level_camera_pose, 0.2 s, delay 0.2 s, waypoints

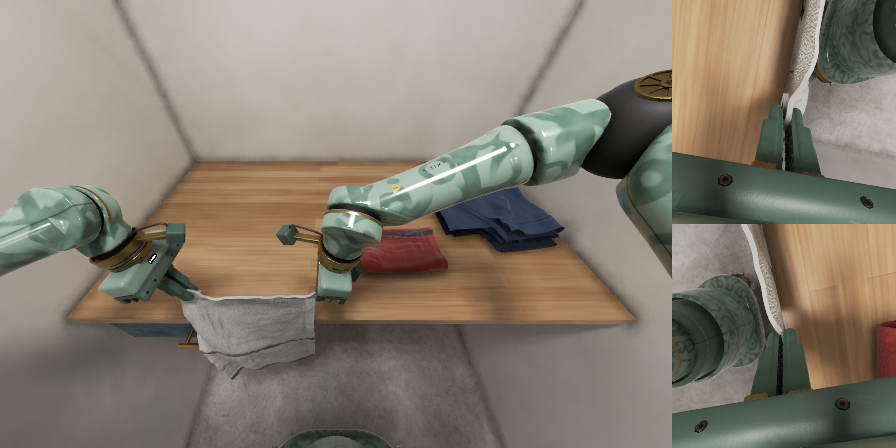R -29 407 210, -26 97 -1, -1 0 100, 2. L -288 403 208, 26 97 -1, 0 -1 -100, 5. Base. Head 0 46. Camera 1325, 0 72 70, 100 0 0
R493602302474597499499500600002 L428601302526597499500499400005 B500500500 E500500

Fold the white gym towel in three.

R493602302474597500500500600000 L428601302526597499499500400003 B525500500
